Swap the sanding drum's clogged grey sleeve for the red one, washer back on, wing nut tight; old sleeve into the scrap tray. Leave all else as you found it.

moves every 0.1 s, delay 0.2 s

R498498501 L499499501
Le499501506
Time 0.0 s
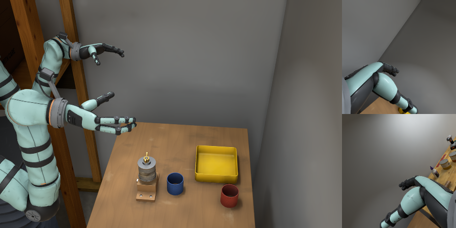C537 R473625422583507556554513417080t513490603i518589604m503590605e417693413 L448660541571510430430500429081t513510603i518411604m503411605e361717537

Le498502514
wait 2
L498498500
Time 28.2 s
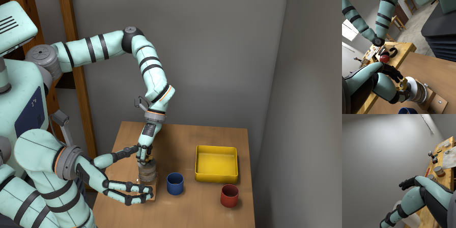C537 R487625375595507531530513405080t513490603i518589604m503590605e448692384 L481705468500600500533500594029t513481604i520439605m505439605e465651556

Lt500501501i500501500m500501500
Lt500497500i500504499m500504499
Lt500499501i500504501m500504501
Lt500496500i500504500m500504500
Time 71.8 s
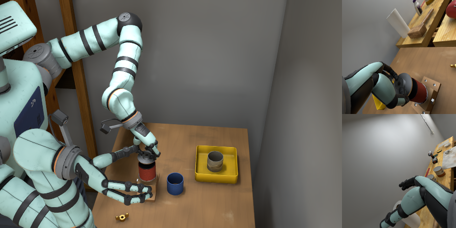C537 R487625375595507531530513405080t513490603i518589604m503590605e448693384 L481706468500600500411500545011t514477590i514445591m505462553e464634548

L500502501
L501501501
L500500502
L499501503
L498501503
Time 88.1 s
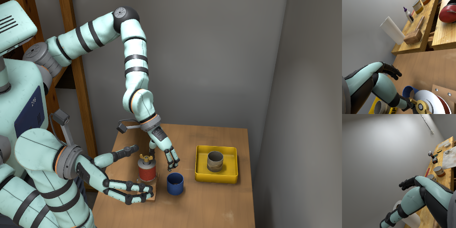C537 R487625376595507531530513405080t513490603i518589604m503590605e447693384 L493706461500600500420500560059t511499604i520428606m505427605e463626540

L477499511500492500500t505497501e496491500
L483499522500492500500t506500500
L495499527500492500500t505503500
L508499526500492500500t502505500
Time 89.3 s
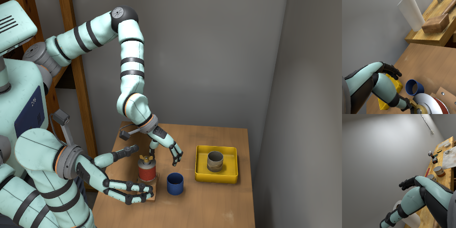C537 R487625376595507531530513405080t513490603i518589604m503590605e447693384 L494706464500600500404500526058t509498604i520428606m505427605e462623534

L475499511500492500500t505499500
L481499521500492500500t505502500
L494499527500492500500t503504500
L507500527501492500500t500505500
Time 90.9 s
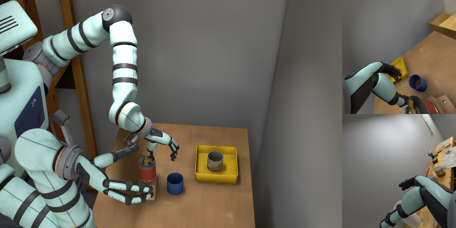C537 R487625375595507531530513405080t513490603i518589604m503590605e448693384 L493705467500600500402501480049t508489605i520428606m505427605e459617521

L471495505t500505500
L473498505t498503500
L483499504
hold
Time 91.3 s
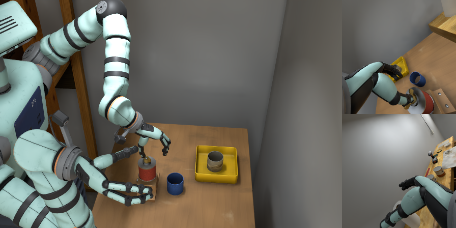C537 R487625375595507531530513405080t513490603i518589604m503590605e447693384 L485700467501600500402501479052t515492605i520428606m505427605e455611521

hold
hold
L499503501500498500500t500497500i500502500m500503500
L498507502500497500500t500492500i500508500m500508500
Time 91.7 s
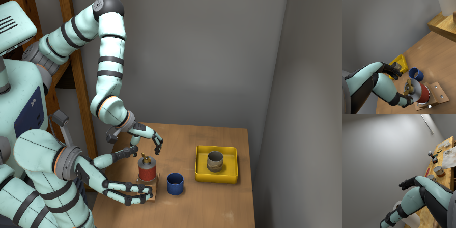C537 R487625375595507531530513405080t513490603i518589604m503590605e447693384 L480700468500600500402500479053t513493605i520428606m505427605e454610521

L498507502499497500500t500488500i500511500m500512500
L499507502499497500500t499489500i500511500m500512500
L499506503500497500500t499489500i500511500m500511500
L499504503500497500500t500497500i500506500m500505500
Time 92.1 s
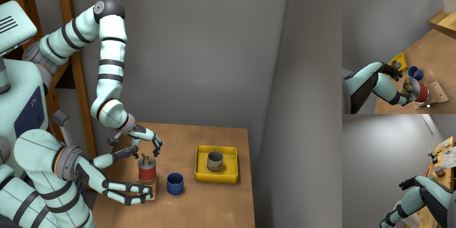C537 R487625375595507531530513405080t513490603i518589604m503590605e447693384 L480703468500600500403500476041t513488605i520434606m505434605e454611519

L499503502t500496500i500505500m500504500
L499501501500502500500t500497499i500503499
L499500501500516500500t501485496i499508498m500507498
L500499501500530500500t500497499i500502499m500501499
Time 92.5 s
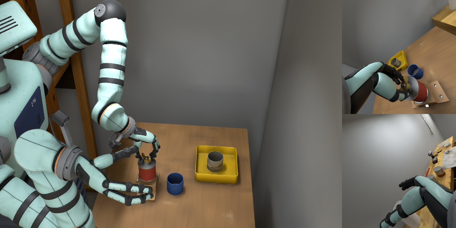C537 R487625375595507531530513405080t513490603i518589604m503590605e447693384 L480706468500600500404500472023t513479605i520444606m505443605e455612517

L500499502500536500500t501488497i499506499m500506498
L500499502499538500500t500503501i501497501m500497501
L500499501499538500500t499503501
L501499500500538500500t498505501i501497500
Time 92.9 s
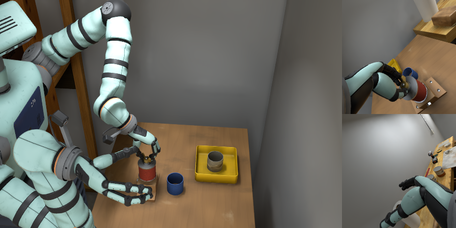C537 R487625375595507531530513406080t513490603i518589604m503590605e447693384 L481706468500600501400500510014t513474604i519447605m505447604e458616529

L500499500500538500500e499511531
L500499500499538500500
L499499500499535501500
L498499500500533501500t497501500i501501500
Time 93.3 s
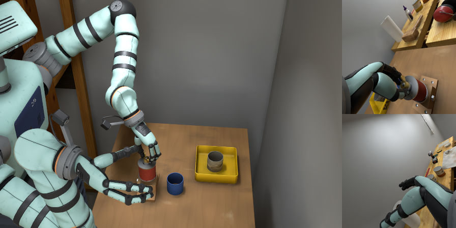C537 R487625375595507531530513405080t513490603i518589604m503590605e448693384 L481706468500600501418500557020t514477605i520444605m505445605e459622546

L499499500500530500500t497500500e498493495
L500498498499527499500t499497500i500501500
L499499499500526499500t500489498i499504499m500503499
L498499500500529500500t500483495i499506498m500506498
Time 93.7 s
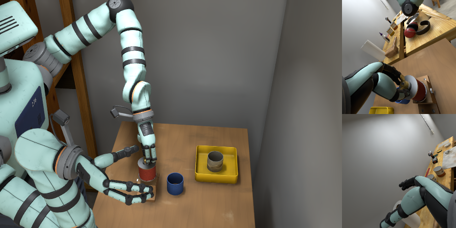C537 R487625375595507531530513405080t513490603i518589604m503590605e448692384 L481706468499600500463499593022t513479605i520442605m505445605e458620548

L498499500500535501500t498480494i500508498m500507498
L497499499500538500500t496484495i501507498m500504499
L496499498499540500500t493485496i502509498
L495499498500536500500i502509498
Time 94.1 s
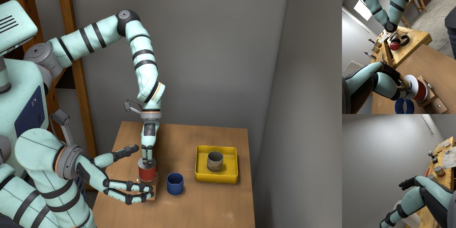C537 R487625376595507531530513405080t513490603i518589604m503590605e447693384 L482706468500600500506500600018t521476604i517442605m505450603e462637555

L494499499500530500500t490490497
L495499500500526500500i502507499m500499500
L495499500501523499500t489492498i503505499e506514482
L495499501501520499500t488494499m500498501e505514484
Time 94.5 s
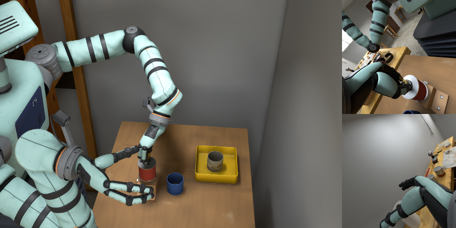C537 R487625375595507531530513405080t513490603i518589604m503590605e448692384 L482706467500600499553501585013t525473603i517443605m505451603e466649551

L496499501501517500500e504513485
L496499501501513500500t489494499e503511488
Li503505499
Lt486494499
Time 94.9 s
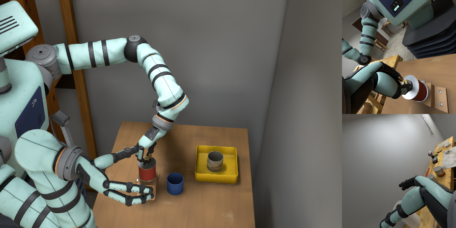C537 R487625375595507531530513405080t513490603i518589604m503590605e448692384 L482706467499600499574501568014t527473603i517443605m505450604e468654545

Li503503500
Lt486494499m500499500
L497499503501507499500
L497499502501512499500t489495499
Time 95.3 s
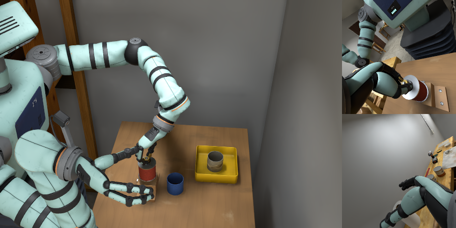C537 R487625375595507531530513405080t513490603i518589604m503590605e448692384 L482706466499600499576501565015t526474603i517444605m505450604e469655544

L496499502499515497500
L496499503498516495500t487494499
L496499504498515494500i503504499
L495499505498514494500t485493499i504505499
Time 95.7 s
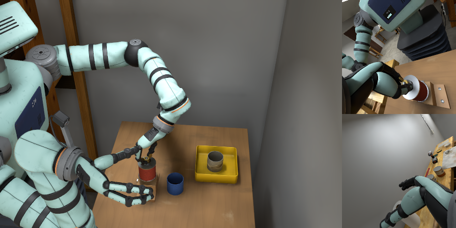C537 R487625375595507531530513405080t513490603i518589604m503590605e448692384 L482706466501600498583500555016t528474603i516443605m505449604e469656542

L496499505499511495500t485492499i504506499m500501500
Lt485490498i504507498m500502499
Lt484489498i504508498
Lt484490498
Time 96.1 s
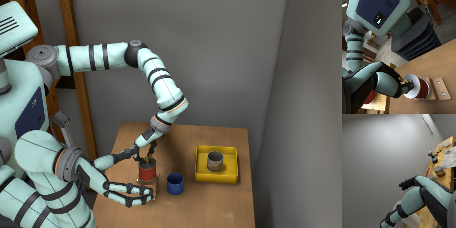C537 R487625375595507531530513405080t513490603i518589604m503590605e448692384 L481706466508599493590496543016t531474603i515442605m505449604e469656542

Lt487490498
L496499505500495500500t488495500i504505500m501497501
L496499505499481501500t487512504i504492502m501481504
L496495505500481501500t487532503i504474501m501467503
L497489504500492500500t489534501i503471499m500470502
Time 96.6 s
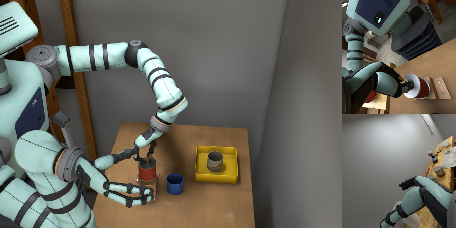C537 R487625375595507531530513405080t513490603i518589604m503590605e448692385 L481706466508599493589496544014t531472602i515442605m505450603e469657544

L499485502499497498500t488535495i503477497m500476498
L499486501498495498500t493517496i502489497
L498485502497490497500t496507498e495490515
L496483503495487496500t499500500e493487519
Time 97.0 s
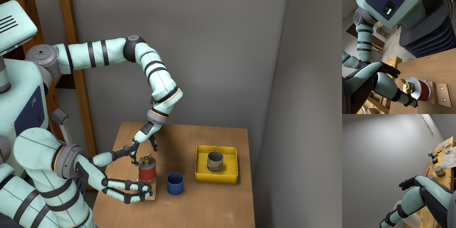C537 R487625376595507531530513405080t513490603i518589604m503590605e448692384 L480703467509599493578498563069t518500606i519417606m505419607e467655549

L494481505493486495500e491491523
L493481505492485495500e490493523
L494481505492485496500
L495481505492485496500t500499500
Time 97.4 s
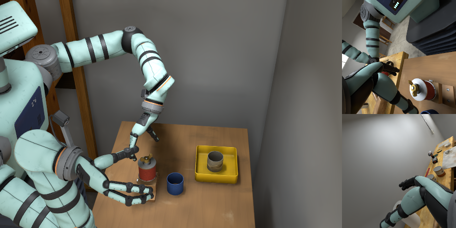C537 R487625375595507531530513405080t513490603i518589604m503590605e448693384 L480695468517598488564498577081t513512603i520410604m505410605e464650558

L495482504491486496500
L494482504491487497500
L494483504492488498500
L495485503493489498500
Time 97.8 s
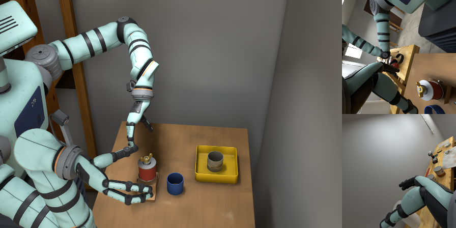C537 R487625375595507531530513405080t513490603i518589604m503590605e448693384 L478687470528594481544505589081t513510603i520410604m505410605e458646567

L496488502494491498500
L497491502495493499500
L498494501496495499500
L499496500497497499500
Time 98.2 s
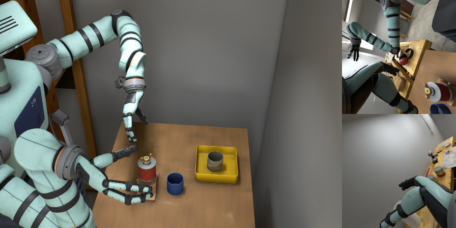C537 R487625375595507531530513405080t513490603i518589604m503590605e448693384 L476681471535591476529514595081t513510603i520410604m505410605e453642573

hold
L499499500499499500500
hold
hold
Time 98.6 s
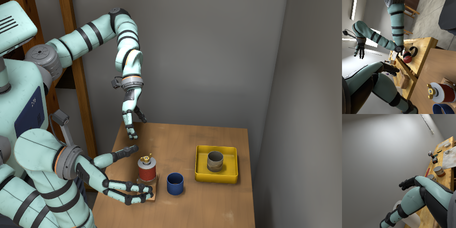C537 R487625375595507531530513405080t513490603i518589604m503590605e448693384 L476679471537589474524518595081t513510603i520410604m505410605e452642575

hold
hold
hold
hold
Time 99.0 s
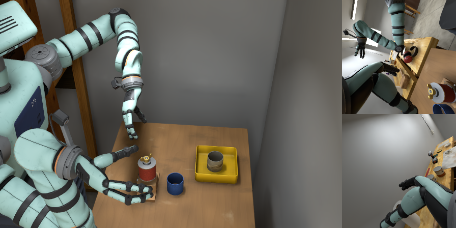C537 R487625375595507531530513405080t513490603i518589604m503590605e448693384 L476679471537589474523518595081t513510603i520410604m505410605e452642575

hold
hold
hold
hold
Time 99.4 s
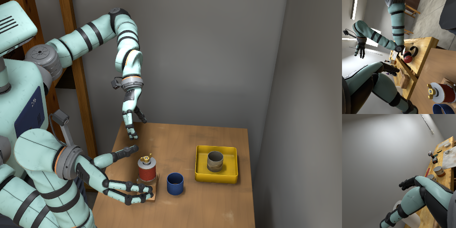C537 R487625375595507531530513405080t513490603i518589604m503590605e448693384 L476679471537589474523518595081t513510603i520410604m505410605e452642575

hold
hold
hold
hold
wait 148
done
